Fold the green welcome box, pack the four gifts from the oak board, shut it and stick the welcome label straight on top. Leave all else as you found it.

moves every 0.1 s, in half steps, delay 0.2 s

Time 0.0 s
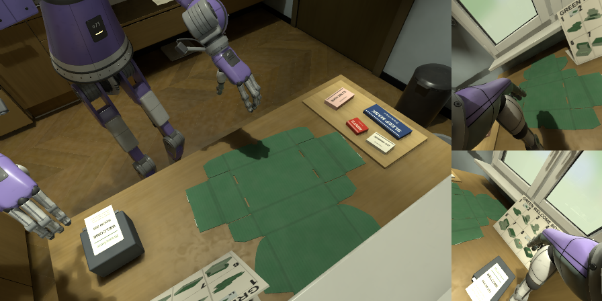C552 R401611307500600500577500436096t515488623i521606624m504606625r487607622e312557349 L494626392500600500423500564096t515512623i521394624m504394625r487393622e474607478

hold
R500508500 L500508500e497510498
R500524500502500501500e503540500 L499524502502500501500e490532493
R499542502e504578501 L496542502e486558488
R500552500502500501500e505602503 L497552500502500501500e486574488
R500556500e505602506 L500556500e486576488
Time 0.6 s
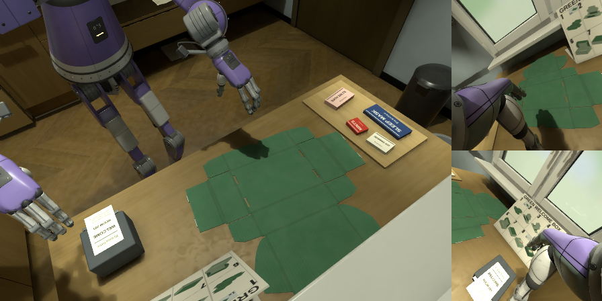C552 R401614307499600501577501436096t515488623i521606624m504606625r487607622e313560349 L494630392499600501423499564096t515512623i521394624m504394625r487393622e473609478

R501548498e507590505 L500550500500500500500e488570489
R500540500e505576503 L500542500e494562488
R500540500e505572503 L501540498e494560488
R500540500e506566502 L501538498e494558488
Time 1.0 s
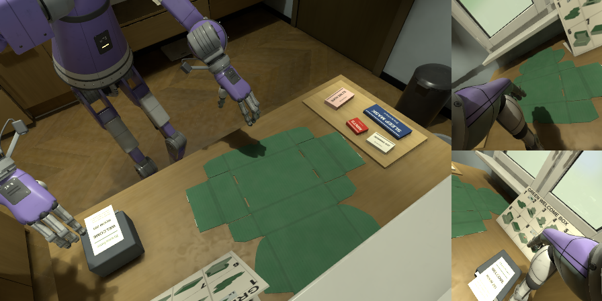C552 R401627307499600501577501436096t515488623i521606624m504606625r487607622e314584350 L493643392498600501423498564096t515512623i521394624m504394625r487393622e470628475

R502536501e506562502 L501534498e494556488
R500536500e506560502 L500534500498500499500e495554489
R500540500e505562503 L500540500e491556491
R501536498498500499500e505560503 L501536498e489554488
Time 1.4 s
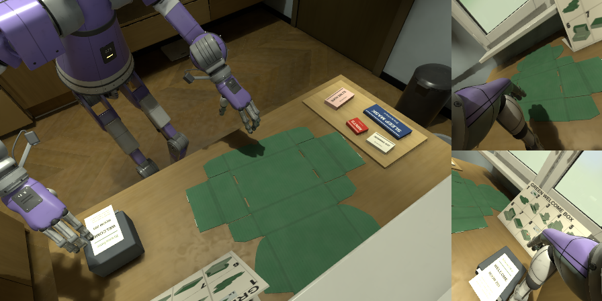C552 R401635307499600501577501436096t515488623i521606624m504606625r487607622e315598351 L493651392499600501423499564096t515512623i521394624m504394625r487393622e468640473

R501532498e504556501 L501530498e489552485
R501520498498500499500e504548501 L503520500500500497500e491546481
Re503528500 L501506498e490526486
Le493508493
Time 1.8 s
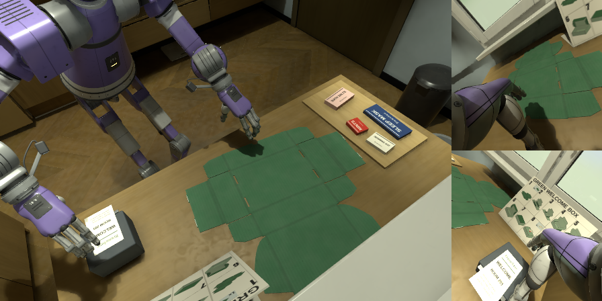C552 R401641307500600500577500436096t515488623i521606624m504606625r487607622e316609351 L494657392499600500423500564096t515512623i521394624m504394625r487393622e466651470

hold
hold
hold
hold
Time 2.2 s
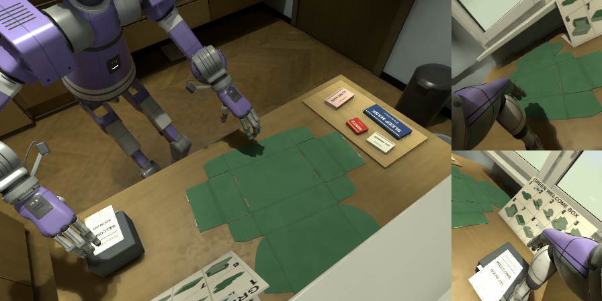C552 R401641307500600500577500436096t515488623i521606624m504606625r487607622e316610351 L494657392500600500423500564096t515512623i521394624m504394625r487393622e465651469

B501502499
B501505496
R502500501 B502510493
B504514491
B505517489
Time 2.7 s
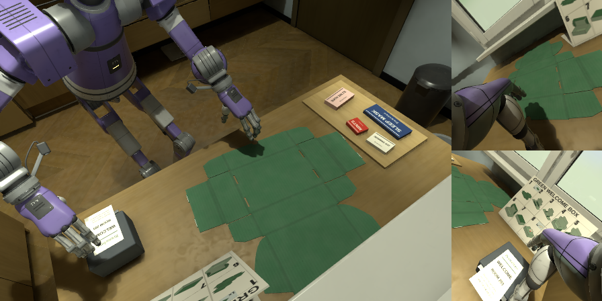C552 R401641307500600500576500435096t515488623i521606624m504606625r487607622e316610352 L494657392500600500424500565096t515512623i521394624m504394625r487393622e466651469

B506520486
B507523483
B507526482
B508529480
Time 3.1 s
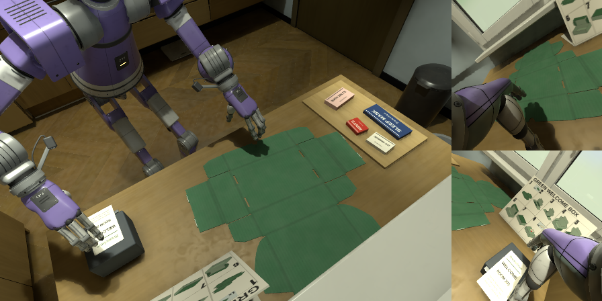C552 R403641311500600500574500433096t515488623i521606624m504606625r487607622e319610358 L499657392500600500426500567096t515512623i521394624m504394625r487393622e472651470

B509532478
B510534477
B511536475
B511537474
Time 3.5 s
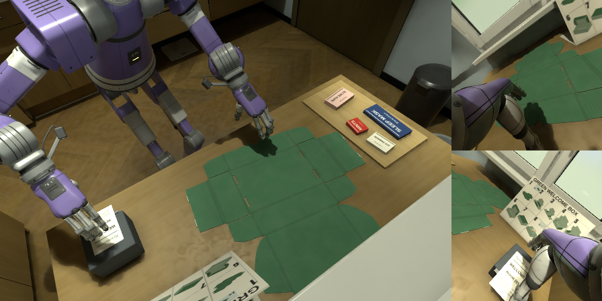C552 R405641317500600500570500428096t515488623i521606624m504606625r487607622e323610369 L505657393500600500430500572096t515512623i521394624m504394625r487393622e483651472

B511538474
B511539473
B512539472
B512540471
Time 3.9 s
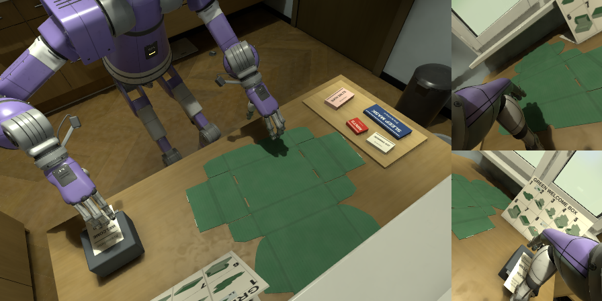C552 R408641325500600500564500423096t515488623i521606624m504606625r487607622e331610382 L514657392500600500436500577096t515512623i521394624m504394625r487393622e498651473

B512540473
B511539474
B511538474
B511537474
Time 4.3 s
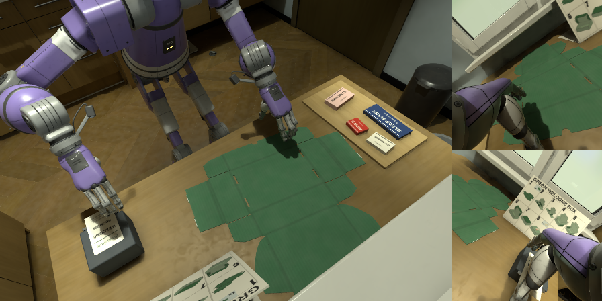C552 R413641333500600500557500418096t515488623i521606624m504606625r487607622e342610399 L525657391500600500443500582096t515512623i521394624m504394625r487393622e517651472

B511535475
B510534476
B509532478
B508529480
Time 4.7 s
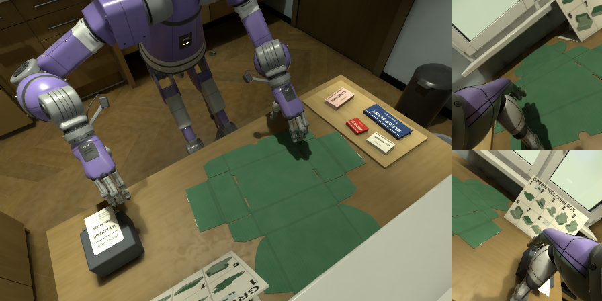C552 R416641339500600500551500414096t515488623i521606624m504606625r487607622e349610408 L532657389500600500449500586096t515512623i521394624m504394625r487393622e528651471

B508527481
B507523484
B506520486
B504516489
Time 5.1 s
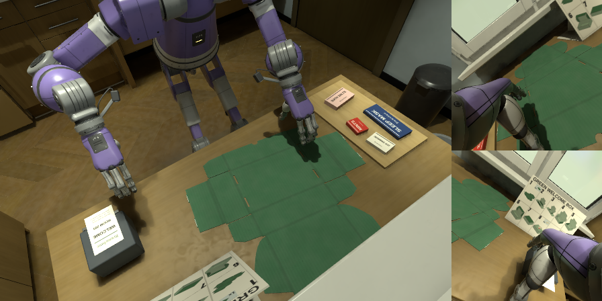C552 R420641344500600500546500411096t515488623i521606624m504606625r487607622e357610417 L538657388500600500454500589096t515512623i521394624m504394625r487393622e540651470

B503513491
B502510494
B502506496
hold
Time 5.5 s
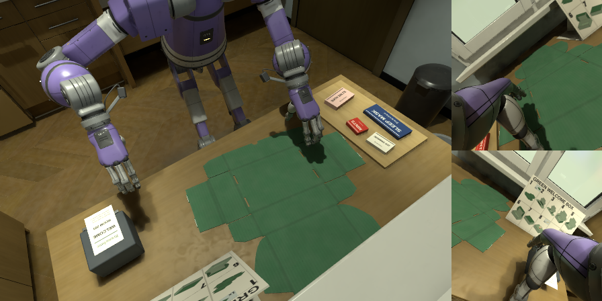C552 R422641347500600500543500410096t515488623i521606624m504606625r487607622e362610422 L541657387500600500456500590096t515512623i521394624m504394625r487393622e546651468

hold
hold
hold
hold
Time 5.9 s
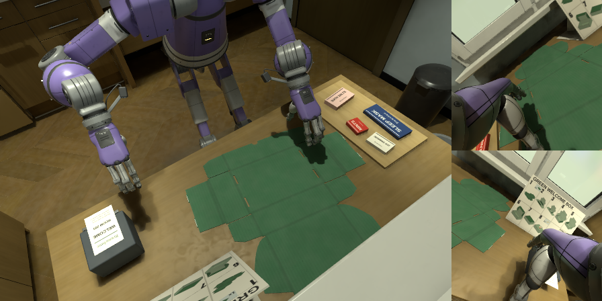C552 R422641347500600500543500410096t515488623i521606624m504606625r487607622e363610423 L542657386500600500457500590096t515512623i521394624m504394625r487393622e548651468

hold
hold
B506501496
B520502488
B533503480
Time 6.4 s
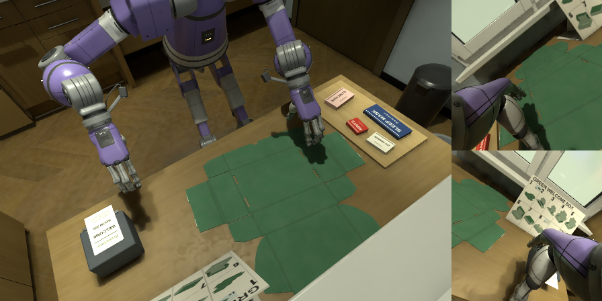C552 R422641347500600500543500410096t515488623i521606624m504606625r487607622e363610423 L542657386500600500457500590096t515512623i521394624m504394625r487393622e548651467

B539503477
B532502481
B516501491
hold
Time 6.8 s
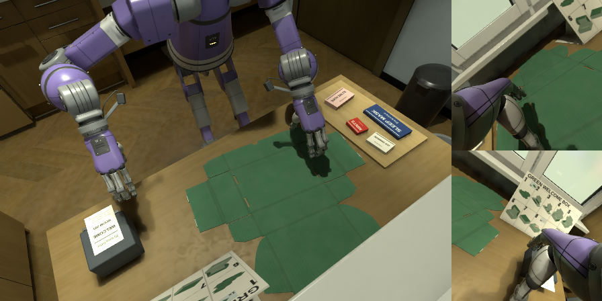C552 R421641339500600500539500408096t515488623i521606624m504606625r487607622e366610418 L543657373500600500461500592096t515512623i521394624m504394625r487393622e552651454

hold
hold
hold
hold
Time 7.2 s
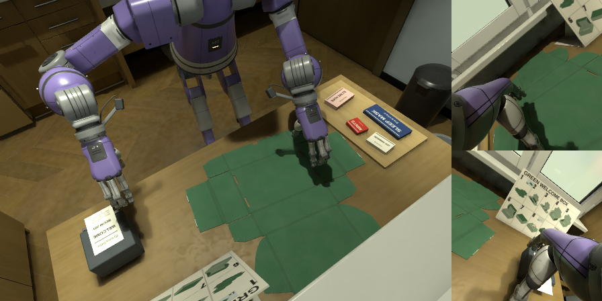C552 R421641337500600500537500407096t515488623i521606624m504606625r487607622e366610417 L542657369500600500463500593096t515512623i521394624m504394625r487393622e553651450

hold
hold
Li499500500m500507500r500502500
Li497500500m500533494r500520501
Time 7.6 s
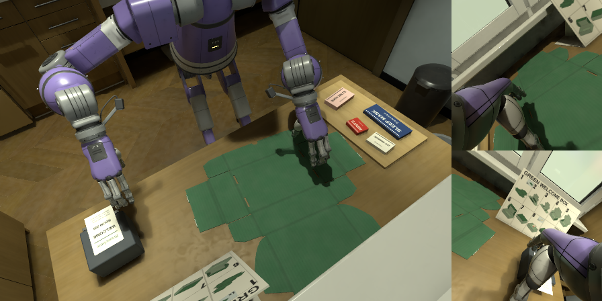C552 R421641337500600500537500407096t515488623i521606624m504606625r487607622e366610417 L543657369500600500463500593096t515512623i521394624m504394625r487393622e553651450

Li495500500m501556473r501552487
Li495500500m502551457r502563458
Lm502528460r502543447
Lm501508478r502515460
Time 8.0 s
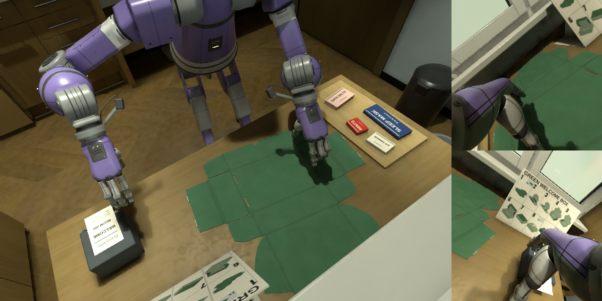C552 R421641337500600500537500407096t515488623i521606624m504606625r487607622e367610416 L543657368500600500463500593086t515512623i518395624m504428618r488417622e554651450

Lm501503491r501502485
Lm500501494r500500494
Lm500500496
hold
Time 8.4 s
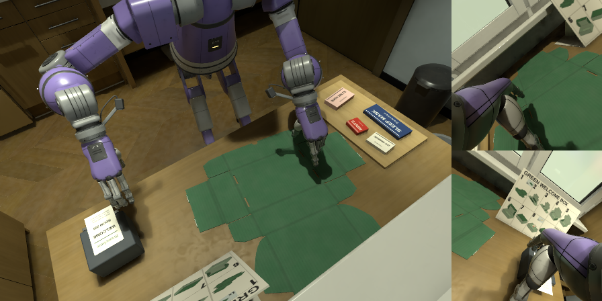C552 R421641337500600500537500407096t515488623i521606624m504606625r487607622e367610416 L543657368500600500463500593072t515512623i515395624m506456578r490460569e554651450

hold
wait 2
Ri499500500m500490500r500497501
Ri497500500m500466493r500476499
Ri495500500m501445471r501442481
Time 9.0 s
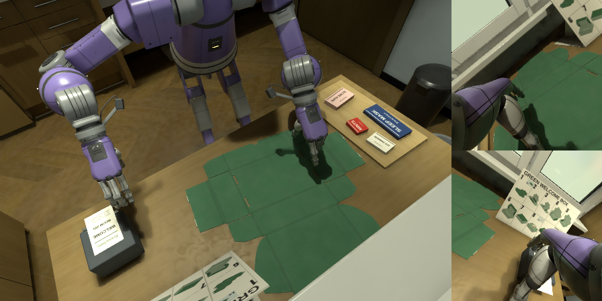C552 R421641337500600500537500407096t515488623i521606624m504604625r487606622e367610416 L543657368500600500463500593072t515512623i515395624m506456574r490460566e554651450

Ri495500500m502451457r502440455
Rm502473461r503461449
Rm501492479
Rm501498493
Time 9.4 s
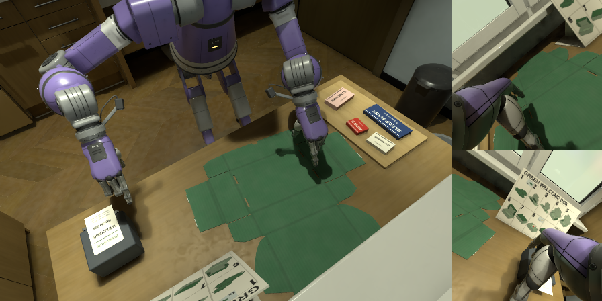C552 R421641337500600500537500407073t515488623i516605624m505548591r489544591e367610416 L543657368500600500463500593072t515512623i515395624m506456574r490460566e554651450

Rm500499495r500500495
Rr500501497
hold
hold
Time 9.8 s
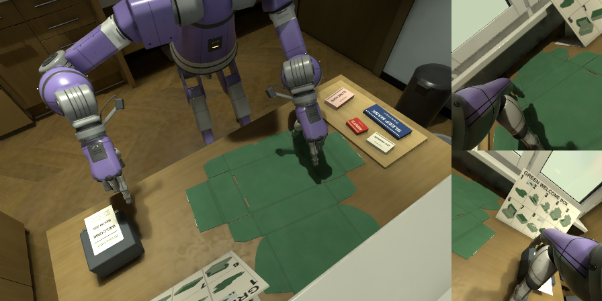C552 R421641337500600500537500407071t515488623i515605624m506543575r490540567e367610416 L543657368500600500463500593072t515512623i515395624m506456574r490460566e554651450

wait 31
R530510502500490500500t500505502i500490502 L473508518497508498500t500495502i500510502
R563520505501478498500 L448518536493518495500t500490501i500516500
R583526507501472498500t500504501i500491501 L429526548492524494500t500489501i500516497
R590530507501470498500t500506500i500495500e516476450 L423528554492526494500t500489500i500512491
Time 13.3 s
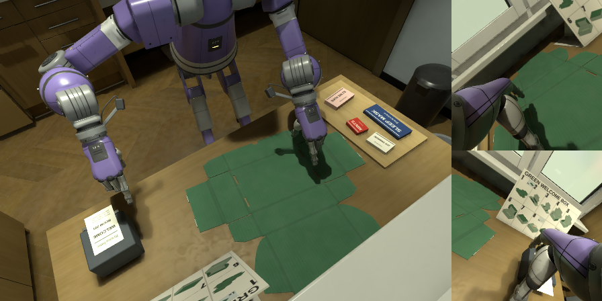C552 R423642337500600500540500408070t515489623i515603624m506543575r490540567e367609416 L541657370501600499465501594070t515511623i515397624m506456574r490460566e553652451

R597534507501466498500i500496500e533524450 L415530558492530494500t500490495
R603534506501464498500t500505500i500495499 L413530558492530494500t500488488i500504492
R607534507501464498500t500505500i500495496 L421534550491526496500t500491488i500503493
R609534508501464498500t500506500i500495493 L436538538492522497500t499497494
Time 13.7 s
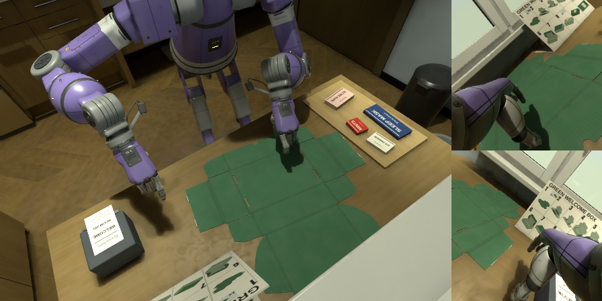C552 R441648338500600501558501419056t515496624i515593625m506543575r490540567e370606406 L525663380505600492483508598045t515497624i515416618m506456574r490460566e551657463

R609534508500462497500i500496492 L460542526497516498500t500498498i500502499
R607534507500464497500t500505496i500496492 L481544516498508499500t500499497i500500499
R606536509502464497500t500506493i500495493 L494538508t500498496
R606536509501464498500t499505493i500495493 L499526502i500500499
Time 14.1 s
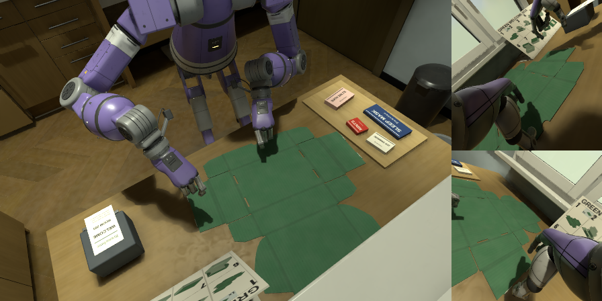C552 R466656340500600502580501440046t515503624i515585618m506543575r490540567e389625394 L511672389506599486500514599035t515488613i515420611m506456574r490460566e549659476

R605534508501464498500t499504493i500496494 L501512498
R607534507501464498500t500505492i501496496
R605534508501464498500t501504492i501496498 L500502500
R604534509500466497500t501504493i501496499
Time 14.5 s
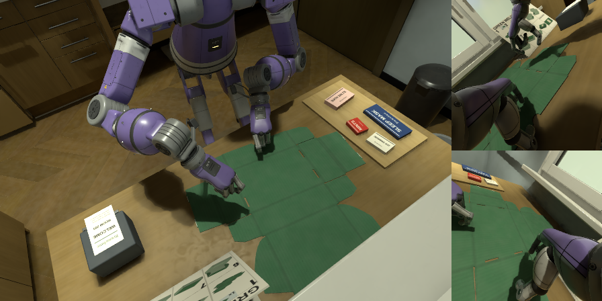C552 R488664342500600504593501463035t515510616i516578609m506543575r490540567e408632386 L511676389506599486500514599033t515486609i515420610m506456574r490460566e549659478

R585536508500472497500t501504496i501495500
R563538505501478498500t500504497i500495500
R538540502501486498500t500505498i500495500
R519542501t500505499i500495500
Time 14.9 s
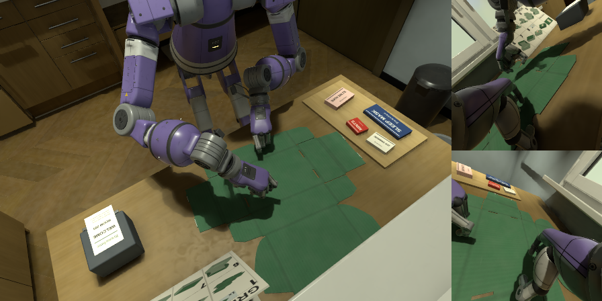C552 R506670343500600505599500483028t516515608i517574607m506543575r490540567e422634383 L511677389506599486500514599033t515486609i515420610m506456574r490460566e549659478

R504534501t501505500i501495500
R500524500i501495500
R497518500t501503500i501495500
R500516500t500504500i500495500
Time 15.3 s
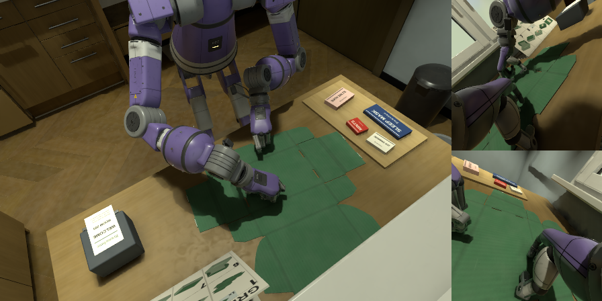C552 R512679344501600506599500489018t516522606i517567608m506543575r490540567e428636384 L511677389506599486500514599033t515486609i515420610m506456574r490460566e549659478

R497520500t500504500i500495500
R497526500t500505501i500496501
R497526500t501504501i501496501
Rt500504501i500496501
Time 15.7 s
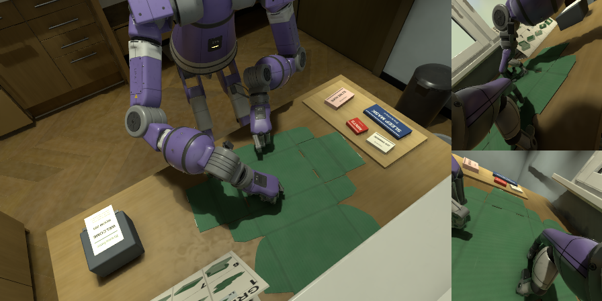C552 R512680343502600505599499489012t517525605i518562607m506543574r490540567e428637384 L511676390506599486500514599033t515486609i515420610m506456574r490460566e549658478

Rt500504501i500496501
R493526503t500504501i500496501 L501500498
Rt500504501 L501500498
R493528503t500504501 L503504500
